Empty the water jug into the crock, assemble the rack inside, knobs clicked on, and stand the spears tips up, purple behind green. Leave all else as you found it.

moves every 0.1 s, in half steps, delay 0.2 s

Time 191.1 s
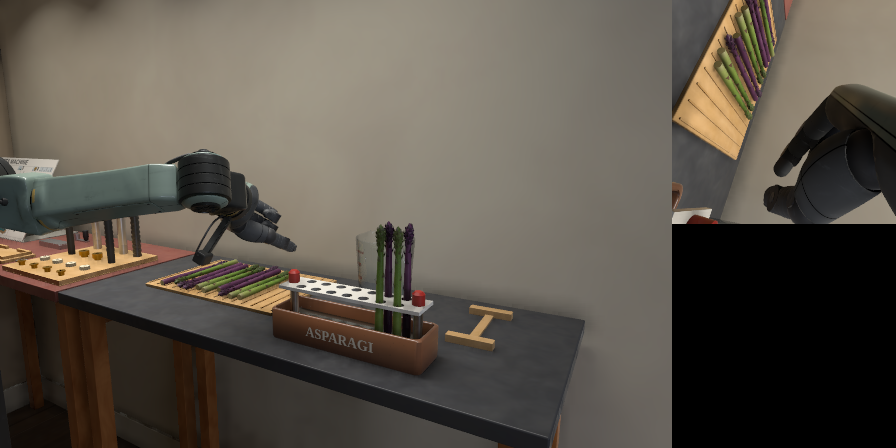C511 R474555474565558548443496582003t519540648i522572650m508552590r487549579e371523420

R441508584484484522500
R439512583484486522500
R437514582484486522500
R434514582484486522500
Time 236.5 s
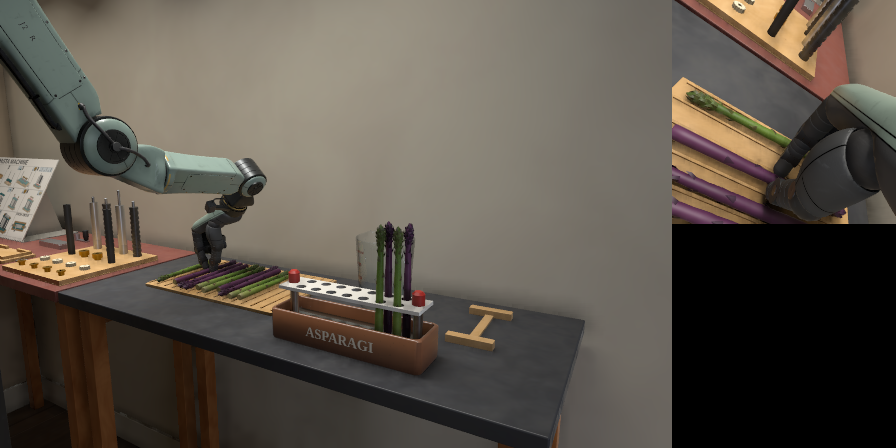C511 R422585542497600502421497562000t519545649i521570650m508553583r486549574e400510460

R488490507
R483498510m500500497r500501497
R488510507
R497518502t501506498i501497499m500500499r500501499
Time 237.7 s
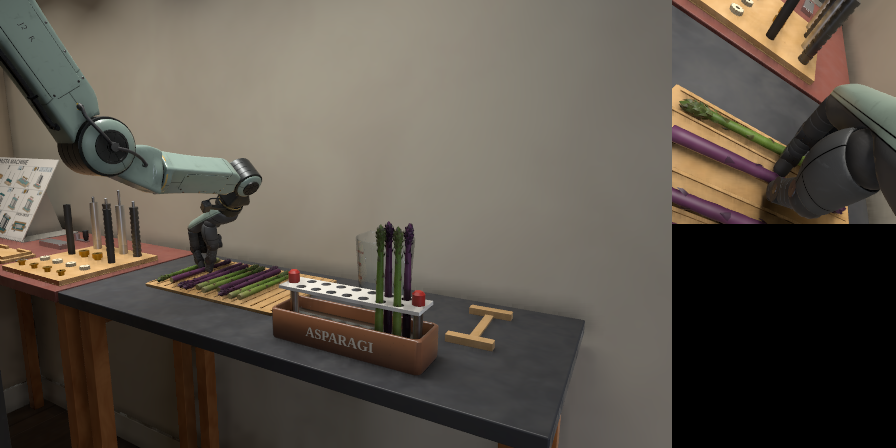C511 R419586544497600502421497562000t519547649i522571650m508552583r486548574e398510460

R500506500
R500502500m500501497r500501497
R500494500
R500486500
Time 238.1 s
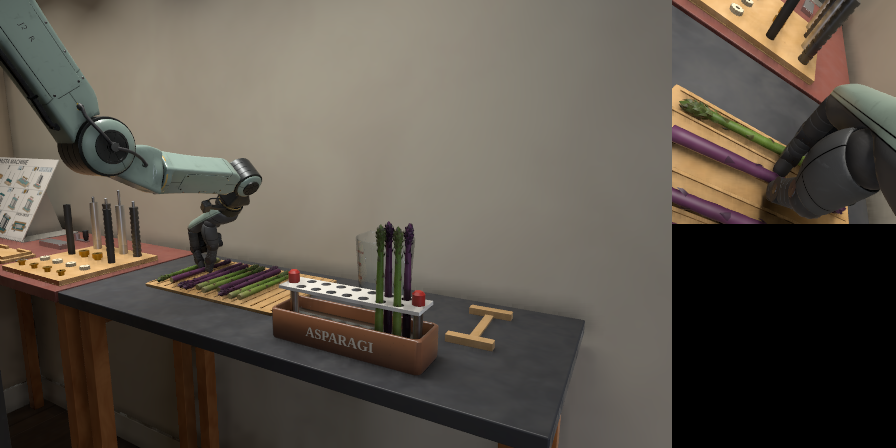C511 R419585544497600502421497562000t519547649i522571650m508553580r486550571e398510460

R500478500
R499474498
R500474500
R500484500
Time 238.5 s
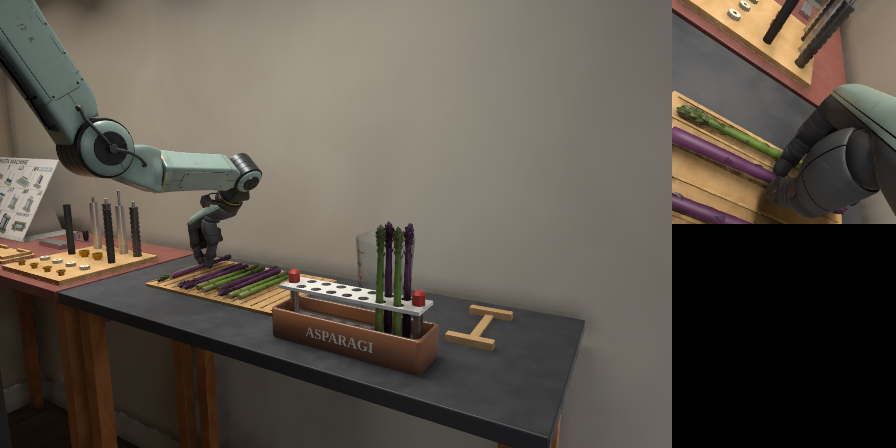C511 R419581544498600502421497562000t519547649i522571650m508553578r486550569e398510459

hold
hold
R509486496504500499500
R523470490509502496500
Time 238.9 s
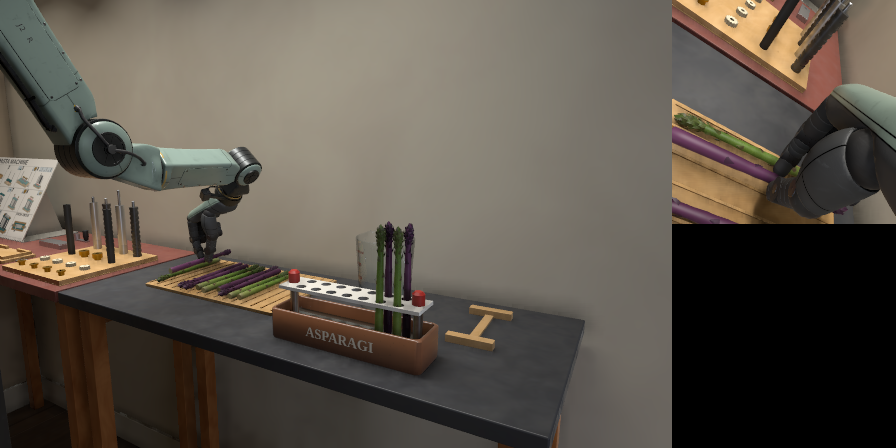C511 R419579544497600502421497562000t519547649i522571650m508553578r486550569e398511459

R542462479514506492500
R560460470518506491500
R576462461520506490500
R588466454522508489500
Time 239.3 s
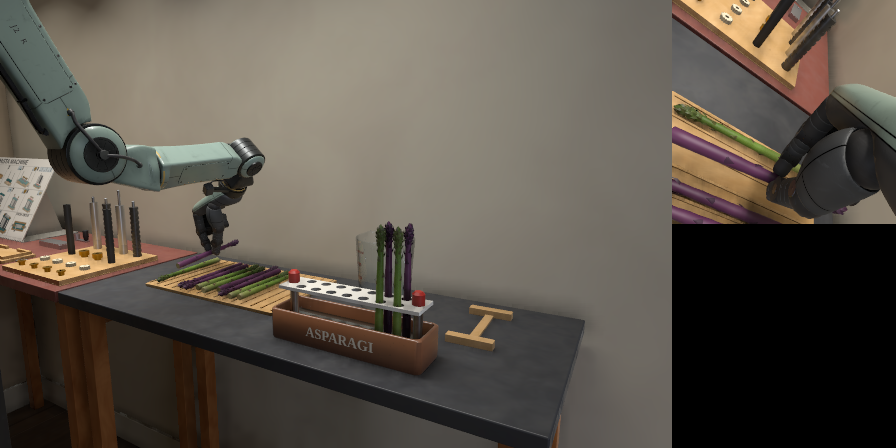C511 R427571540503599513423494564000t519547649i522571650m508553578r486550569e397513452

R592470449520508487500
R589472446519508486500
R587474443519510486500
R586476441519510486500
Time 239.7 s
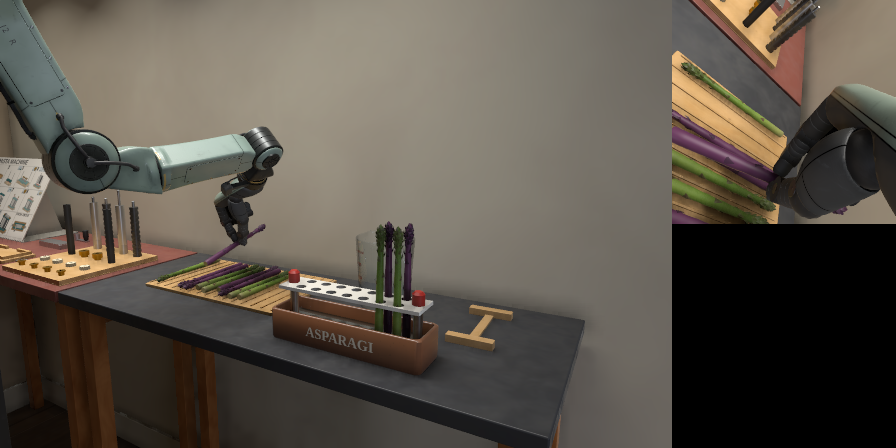C511 R448564530513595528426490567000t519547649i522571650m508553578r486550569e399515444

R584476439518510484500
R582474436520510483500
R578472434518512481500
R576472431518512481500
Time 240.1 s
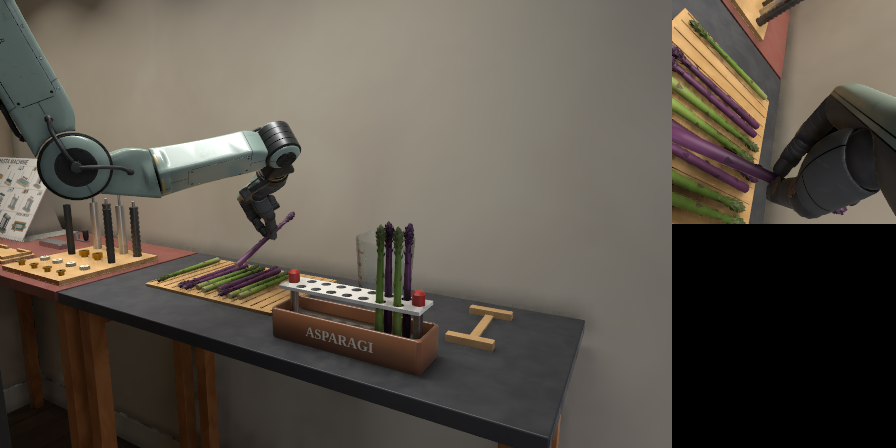C511 R467558517526587541430488570000t519547649i522571650m508553578r486550569e401517436

R572472429519512478500
R569472426519514478500
R565470424518514477500
R561468422518514477500
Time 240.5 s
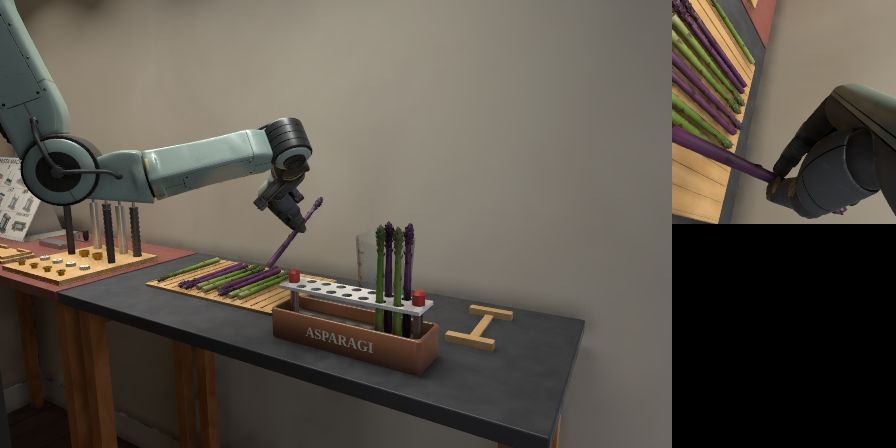C511 R484551502543575550435487575000t519547649i522571650m508553578r486550569e400518429

R557468420519516476500
R555468416518518474500
R551468414518518474500
R547468415517518472500
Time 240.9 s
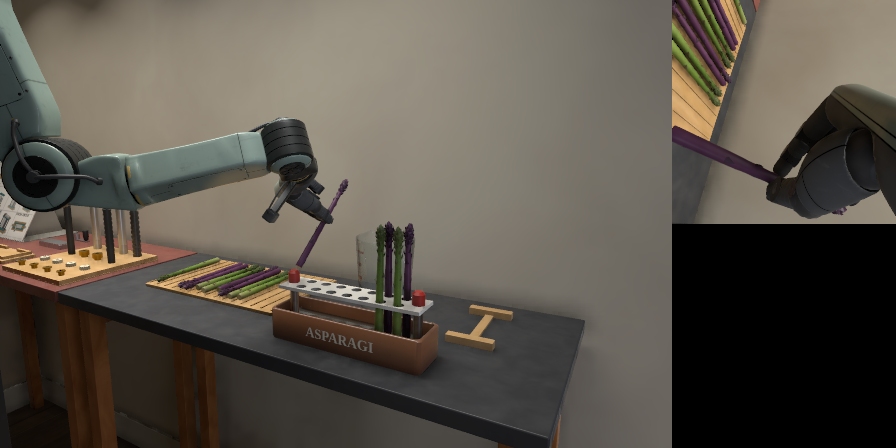C511 R498543484561558554442487580000t519547649i522571650m508553578r486550569e398519422

R543472413517520472500
R537476412517522472500
R533482413514522472500
R527488415514522472500
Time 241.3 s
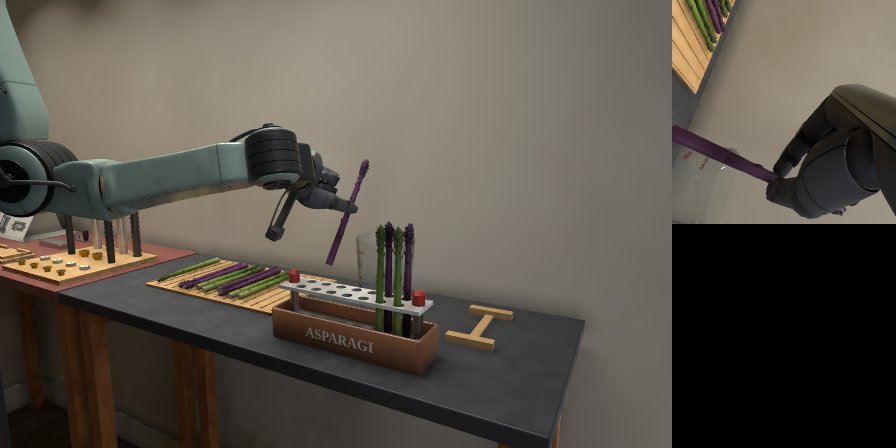C511 R508536464578537550451486586000t519547649i522571650m508553578r486550569e395520417

R520498420514522472500
R515510424511524472500
R510518440509522476500
R503524458507518480500
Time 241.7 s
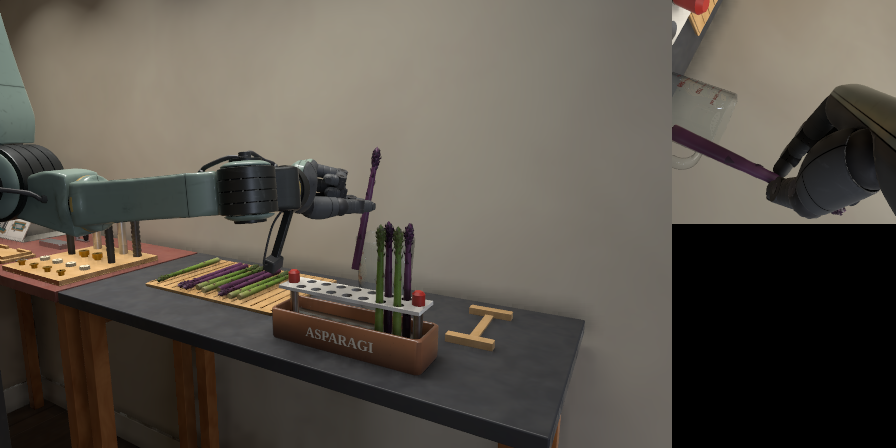C511 R514534445591514539463487592000t519547649i522571650m508553578r486550569e390521414

R501522474506514485500
R501518484503510490500
R500510493501506494500
R499504498
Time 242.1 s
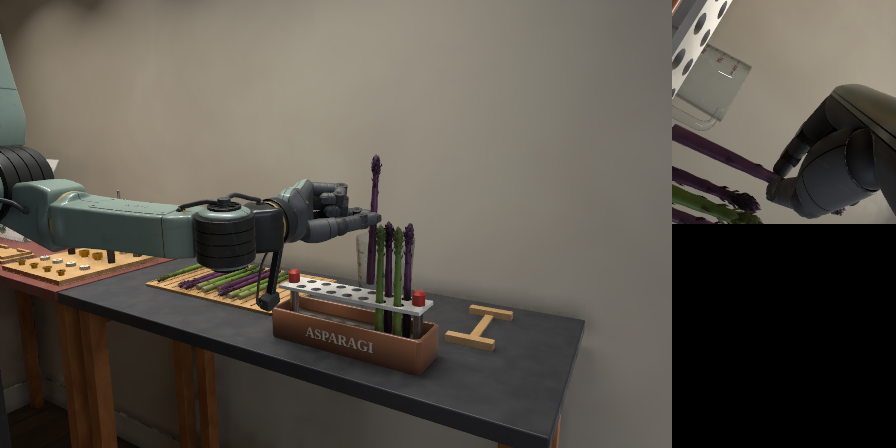C511 R514538438596501529471486595000t519547649i522571650m508553578r486550569e388521414

hold
hold
hold
hold
R501502502
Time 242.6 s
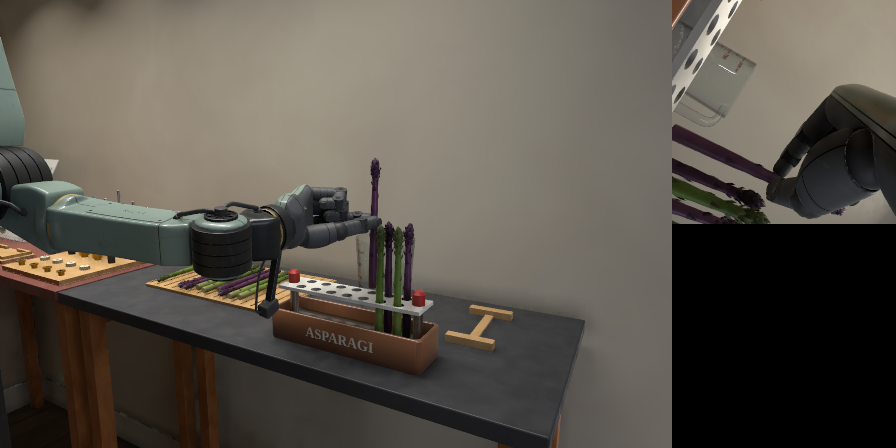C511 R514538438596500528472486595000t519547649i522571650m508553578r486550569e387521414

R501506504
R500514503
R500518500
hold
R500502500
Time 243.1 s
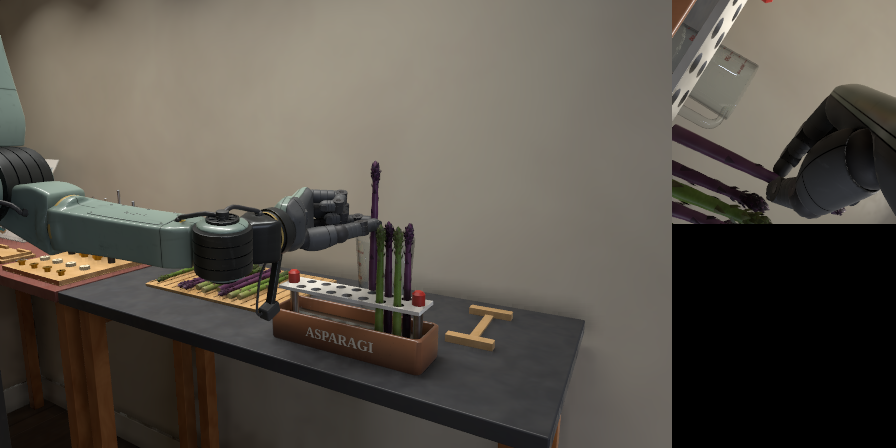C511 R514541438596500528472486595000t519547649i522571650m508553578r486550569e388521414

R500500500
hold
R500502500
R500514500
R499528498502500499500
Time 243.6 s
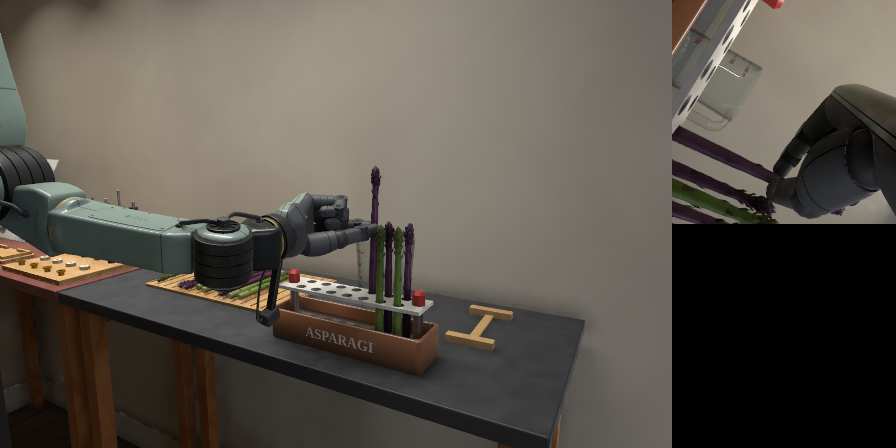C511 R515542438596500528472486595000t519547649i522571650m508553578r486550569e388521414

R499544498
R499554498503500500500
R498554497504500499500
R498548497
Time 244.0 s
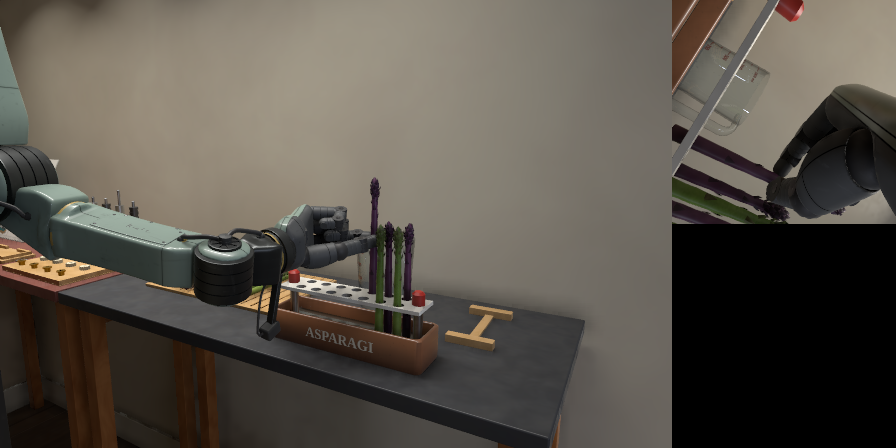C511 R514549438596499528472485595000t519547649i522571650m508553578r486550569e391520413

R499538498
R500532500
R500524500
R498520501
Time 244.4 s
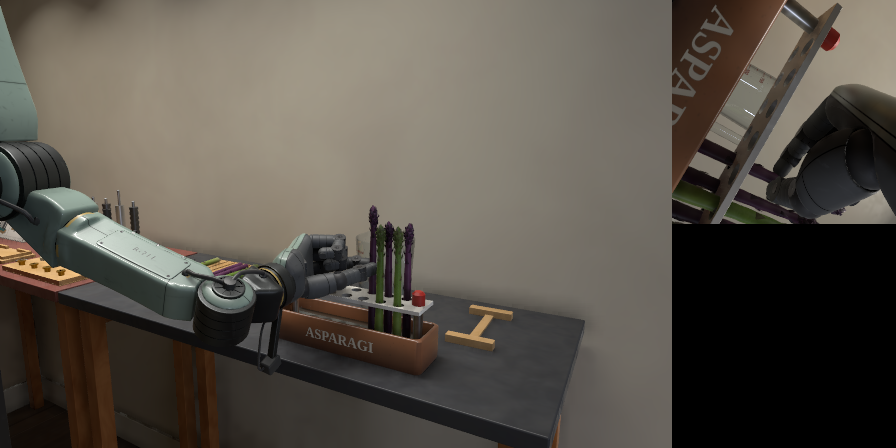C511 R514559437596498528472484595000t519547649i522571650m508553578r486550569e396519412

R500512500
hold
hold
hold
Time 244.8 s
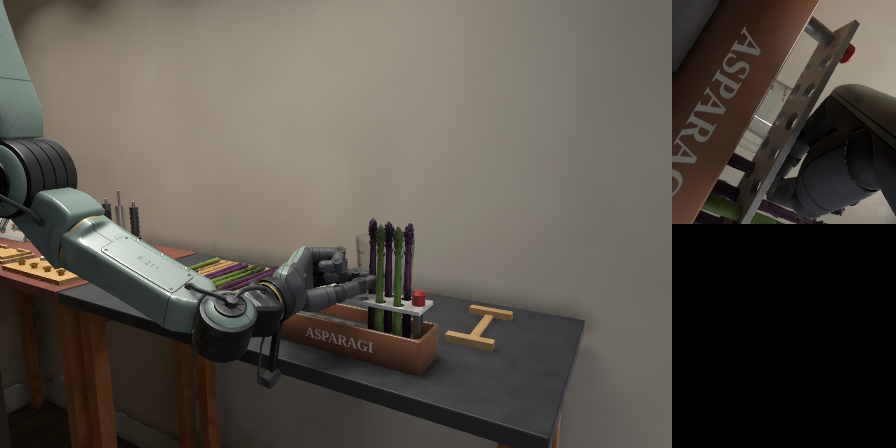C511 R514562437596498528472484595000t519547649i522571650m508553578r486550569e398518411

Rt501503499i500497499
Rt501500500i500499500
Rt500499500i500501500
hold
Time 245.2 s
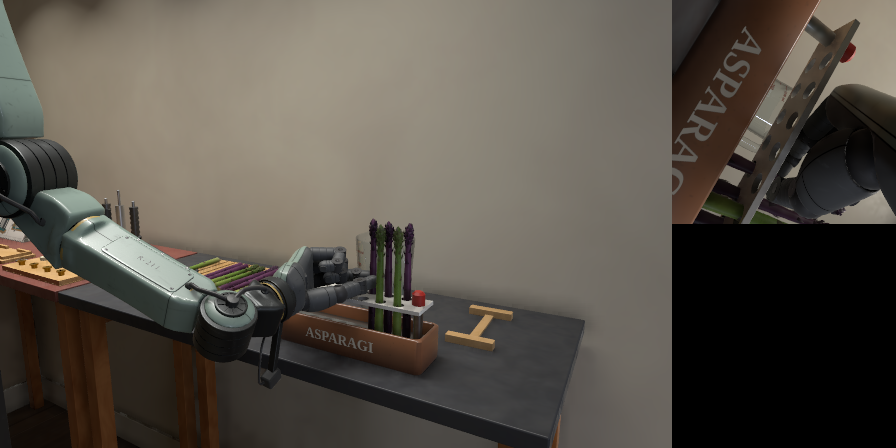C511 R514562437596499528472484595000t519546649i521571650m508553578r486550569e398519411

Rt500499500i500501500
Ri500502500
Rt500495500i500505500m500500501r500500501
Rt500492500i499506500m500501504r500499505
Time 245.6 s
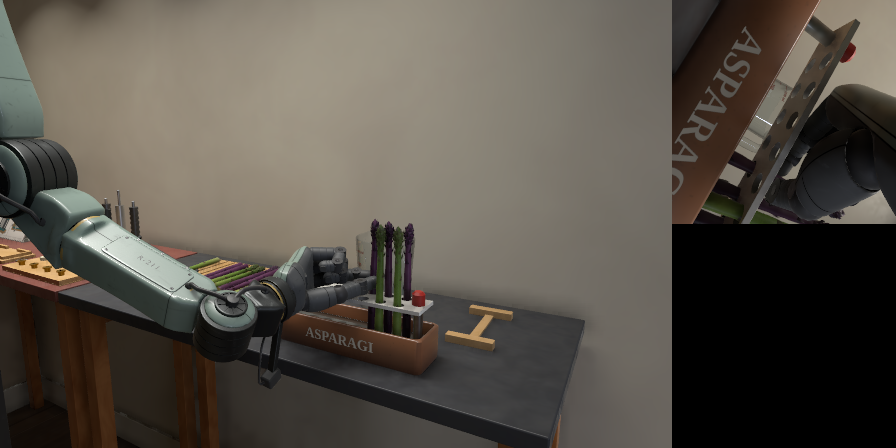C511 R514562437596499528472484595000t519544649i521573650m508553578r486550569e398519411

Rt500493499i499503500m500501505r500499507
Rm500501505r500499507
Ri500498500m500498506r500499505
Rm500498505r500499503
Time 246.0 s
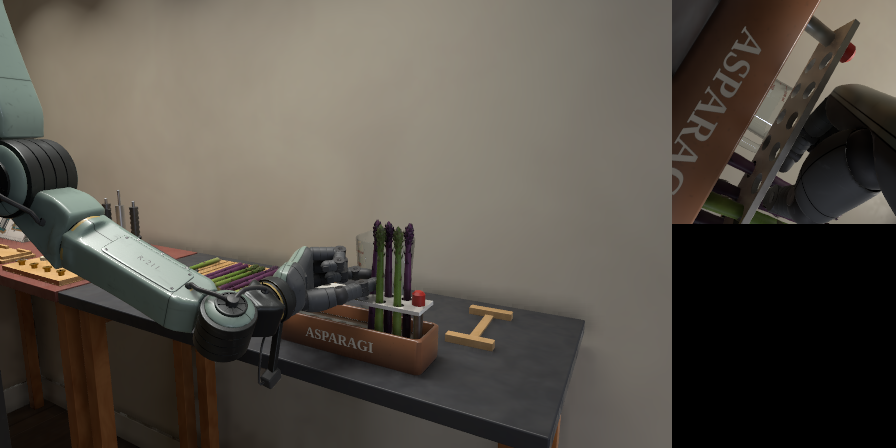C511 R514562437596499528472484595009t519537649i521578650m508554582r486549575e398519411

R490500497m500499504
R472500493r500500501
R460500490t500502500i500497500m500500502
R453498490503502500500t500501500m500500501
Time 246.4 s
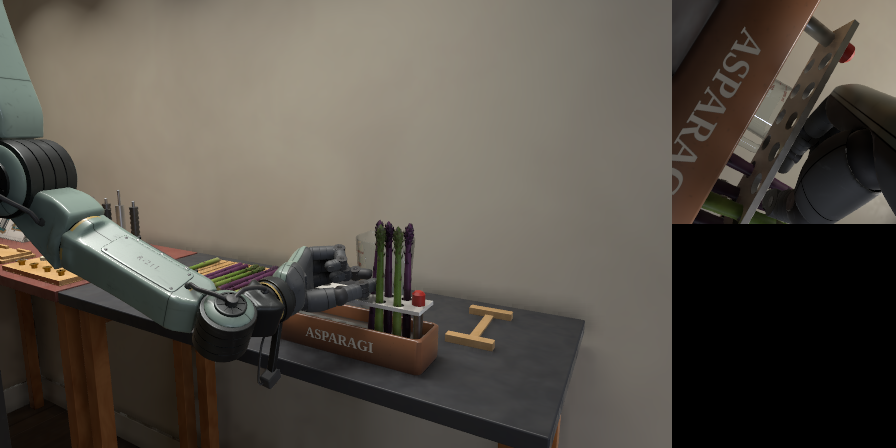C511 R513562437596499528472484595008t519537648i521576650m508552588r486548579e395519412

R453492498510508503500t501505499i501494498m500500498r500500498
R454486509519516506500t500501500i500498500m499500500r500500501
R457480522525520506500i500499500r500500501
R458476534528522507500t500503499i500497499m500500499r500500499
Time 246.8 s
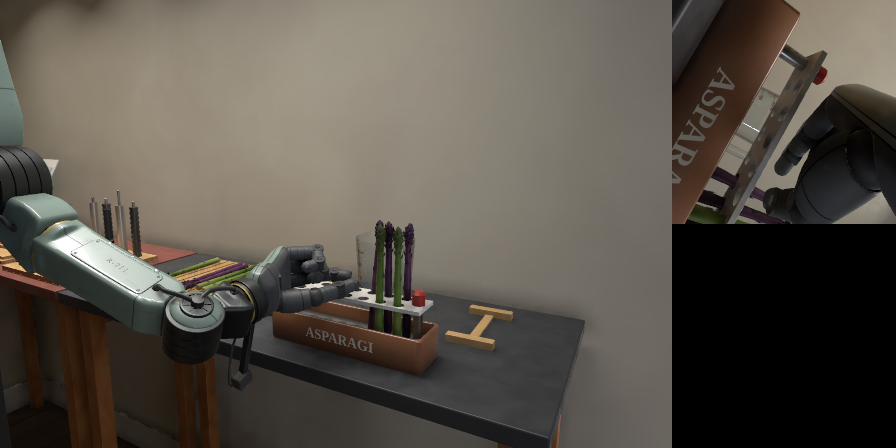C511 R503561436597500524476479595003t520539648i522571649m508552588r486548578e381522416

R458472541529524508500t500501500i500501500m500500501r501500500
R460472547529524508500i500499500m501500500r501500500
R463474548528520507500t500503500i500497500m500500497r500500498
R469480546525516506500t500499501i500501501m500500501r499500501
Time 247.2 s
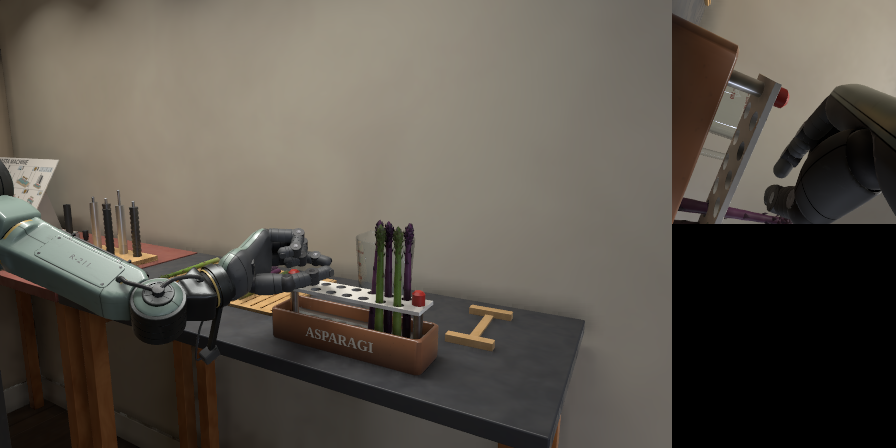C511 R494556442600504507495458591002t520541648i521571649m508552589r487548579e361523420

R474484542522514506500
R478486537520512507500t500498501m500500502
R481488534518510507500
R484490532516510505500
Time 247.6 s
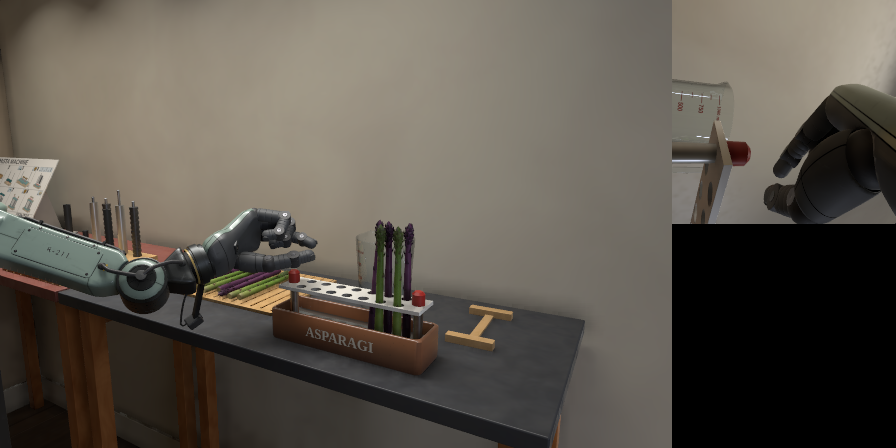C511 R488552452599509496509443581003t520540649i521572650m508552590r486548580e351522417

R484494529516510508500
R484498529516508508500
R487500530515506506500
R487500530515508506500
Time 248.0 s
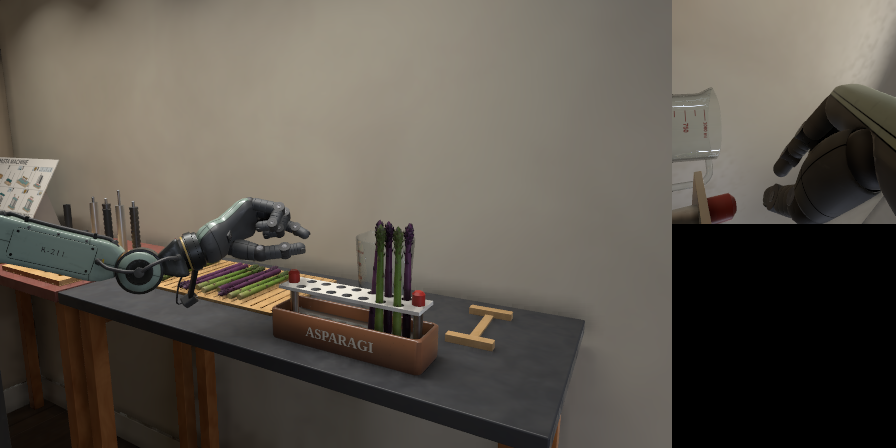C511 R484550458598517489519434572003t520540649i521572650m508552589r486548580e349521412

R487502530514508509500
R487506530516508511500
R487508532516508511500
R485508534516510511500
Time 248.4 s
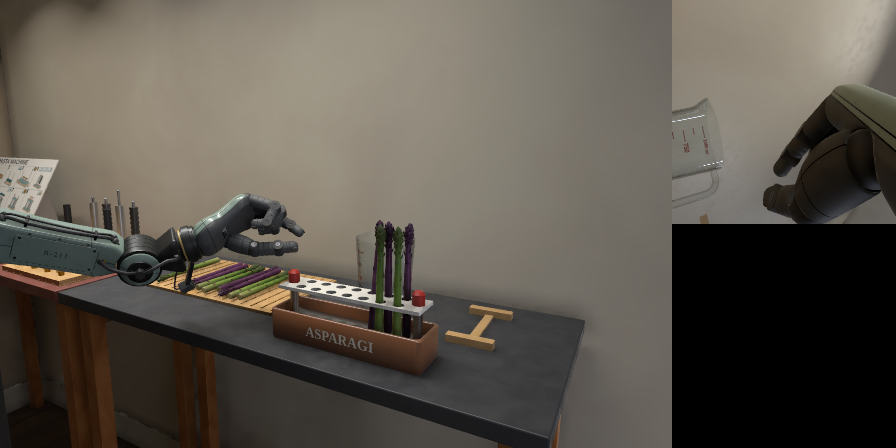C511 R481551464596524486527428563003t520540649i521572650m508552589r486548580e352521408

R484508535516512511500
R479510538518512514500
R475510544518514517500
R472510549519516518500
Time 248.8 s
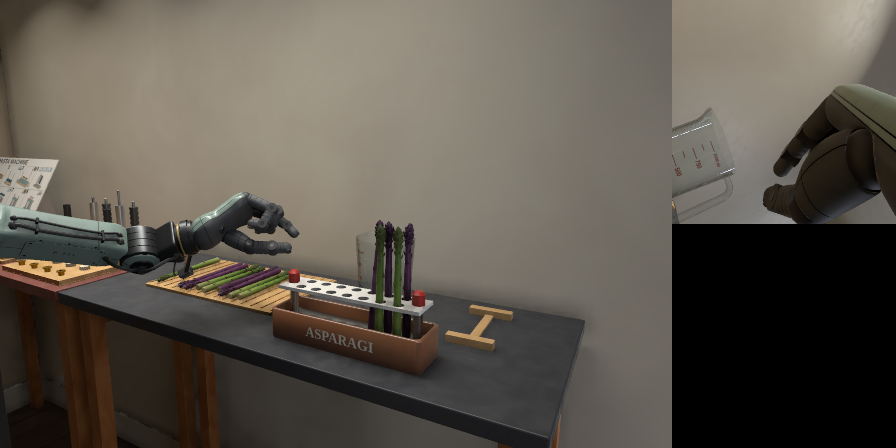C511 R477553472592534482538423551003t520540649i521572650m508552589r486548580e357522407

R466512555521518522500
R462514559522520523500
R457514560522520523500
R457512560522520523500
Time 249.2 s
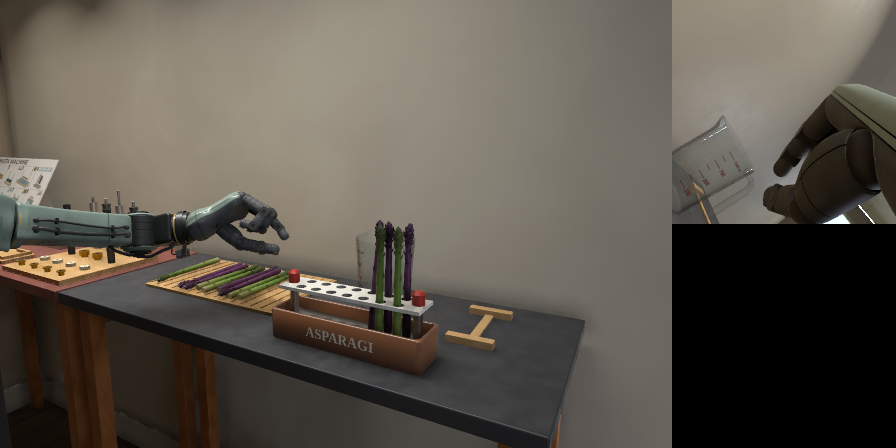C511 R470556483584550477555423533003t520540649i521572650m508552589r486548580e365523412

R457510560521522524500
R454510559521522524500
R453510558521522524500
R453510558521524524500
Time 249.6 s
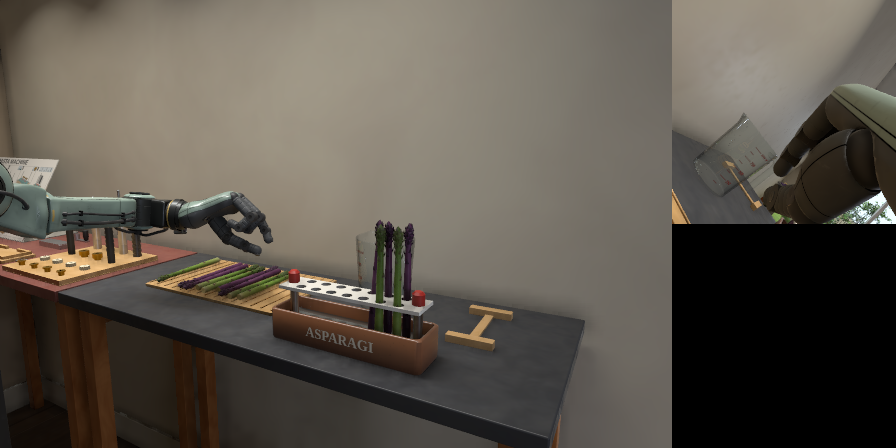C511 R459560496570567475571431511003t520540649i521572650m508552589r486548580e370523425

R453508558521524524500
R453508558521524524500
R455510556519524526500
R455512554519524526500
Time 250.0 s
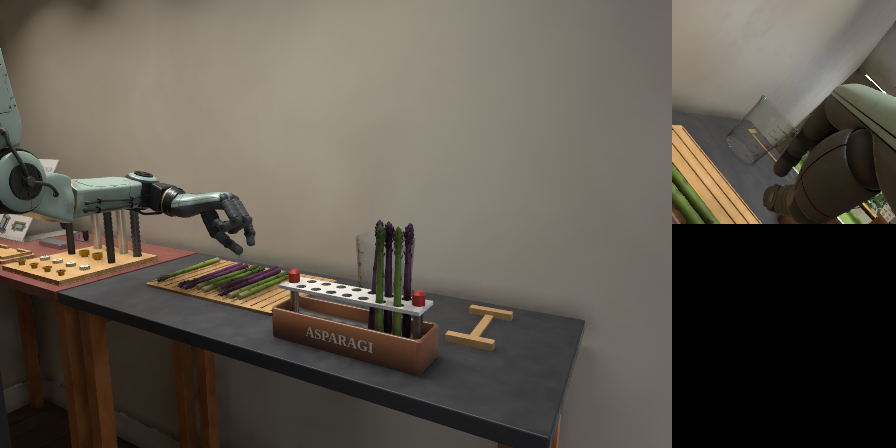C511 R447563509552582476582444488003t520540649i521572650m508552589r486548580e373521440

R457512552520524523500
R459514548520524523500
R460516547521524524500
R464520542521524524500
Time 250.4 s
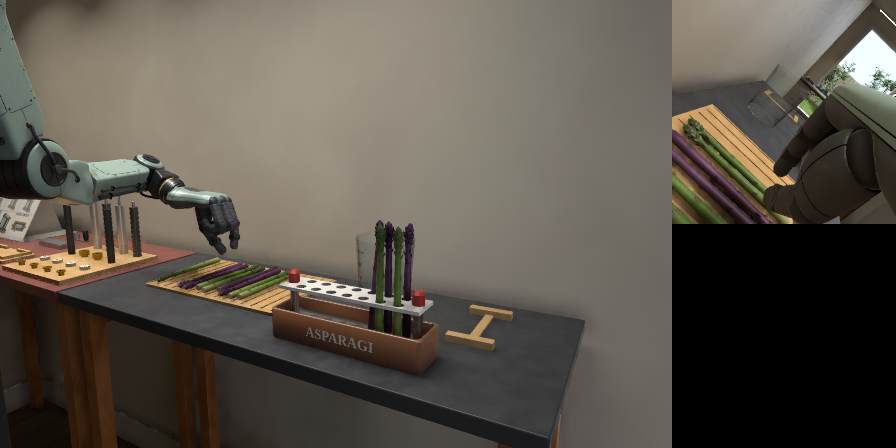C511 R436567521533593481586462467003t520540649i521572650m508552589r486548580e375517454

R467522540518522524500
R473522530517520522500
R480522523514518519500
R488520514511514514500
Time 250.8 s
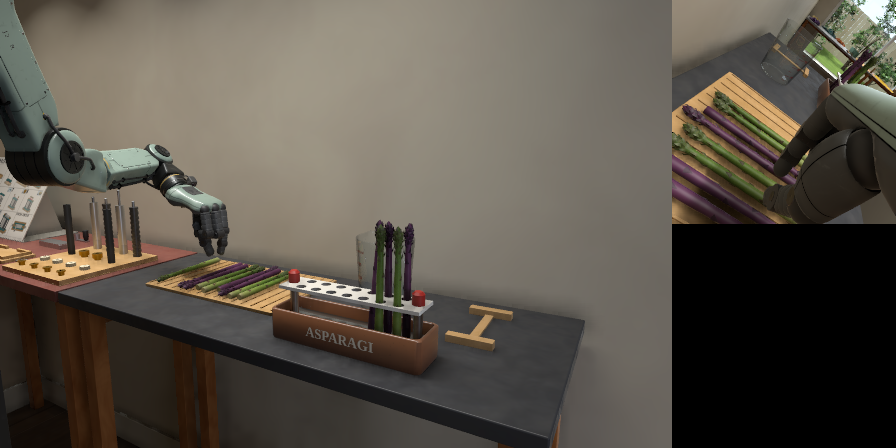C511 R427572530514599491584484448003t520540649i521572650m508552589r486548580e376513464

R494514509508510511500
R498510504505506506500
hold
hold
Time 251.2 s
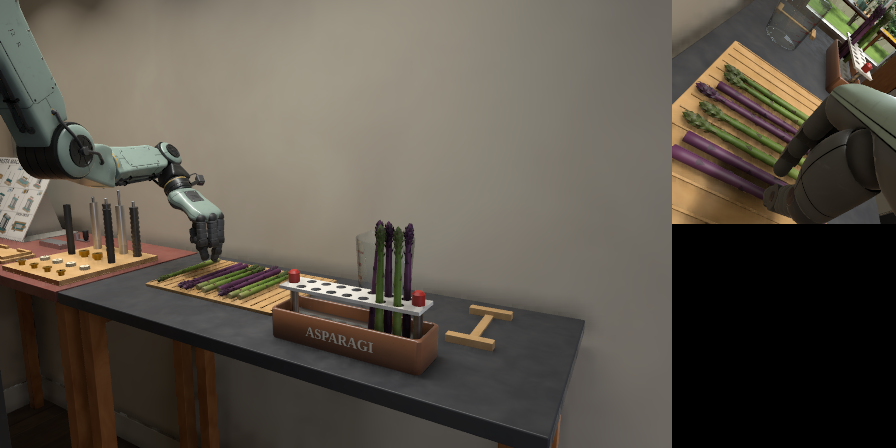C511 R424576533503600498579496439003t520540649i521572650m508552589r486548580e378511466

R499502498
R498512497
R495522494
R497528492501502502500
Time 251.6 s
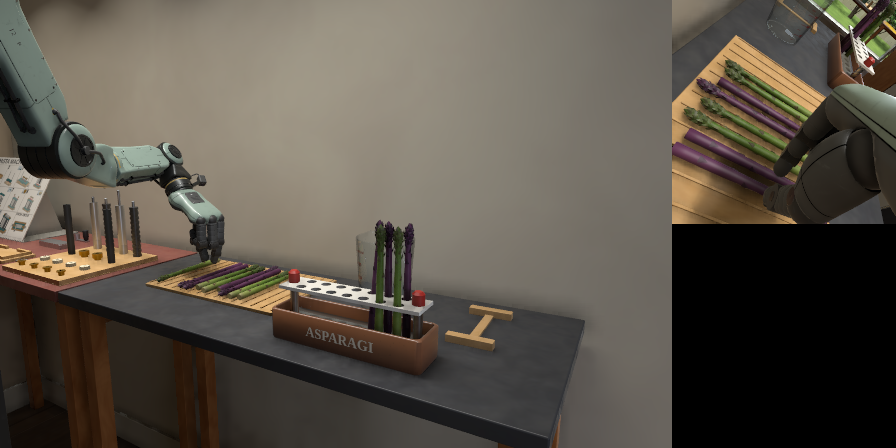C511 R423578533503600498579497439003t520540649i521572650m508552589r486548580e378511466

R498528494
R499522498
R500516500
R502510499
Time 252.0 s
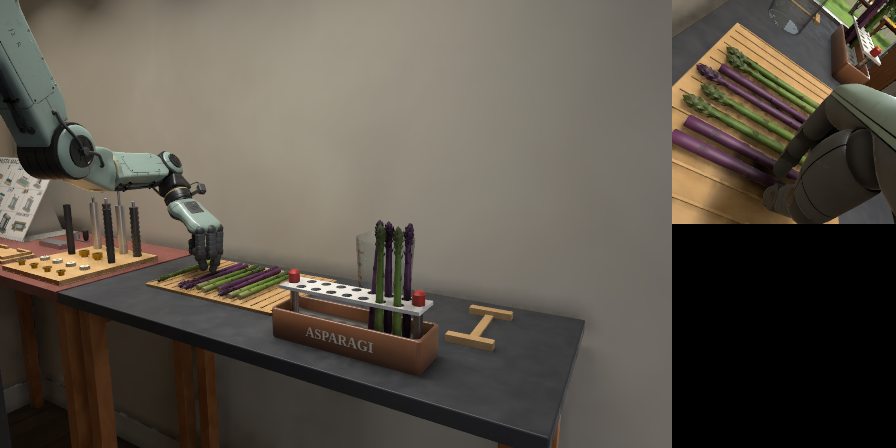C511 R423584532502600499578497438003t520540649i521572650m508552589r486548580e378512466

R503504498
R498502501
R492502503
R495500504
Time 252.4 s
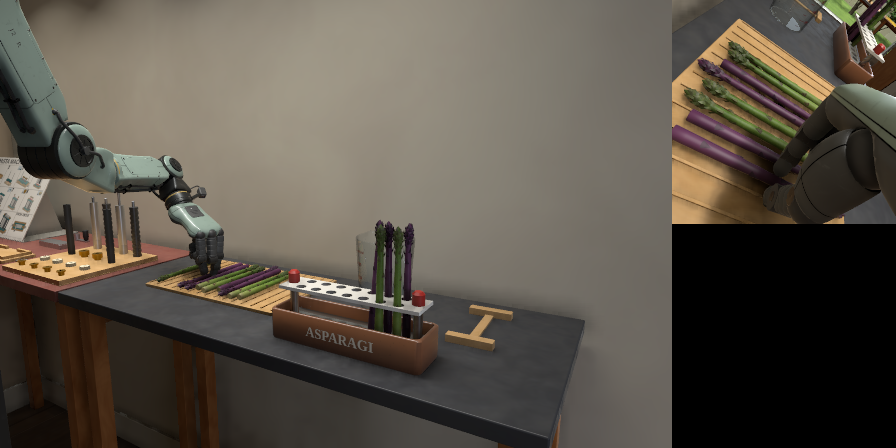C511 R423585532502600499578497438003t520540649i521572650m508552589r486548580e378511466

R502500499
R503504498
R502508499
R500506500
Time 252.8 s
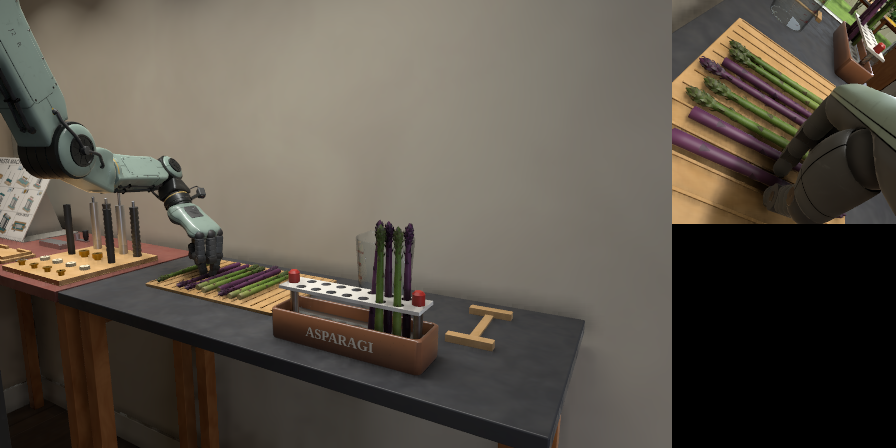C511 R423585532502600499578497438003t520540649i521572650m508552589r486548580e378511466

hold
Rt500503500i500497500
Rt500506500i500494500
hold
Rt500507499i500498499
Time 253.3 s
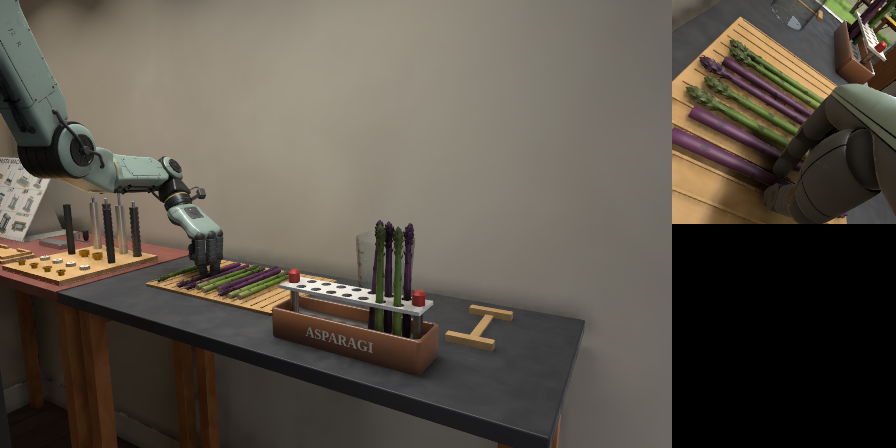C511 R423586532502600499578498438002t519541649i521571651m508552589r486548580e378511466

Rt501503499i501494499
Rt501506498i502490497m500500498r500500497
Rt501507498i502489497m500500496r500500496
R500502500
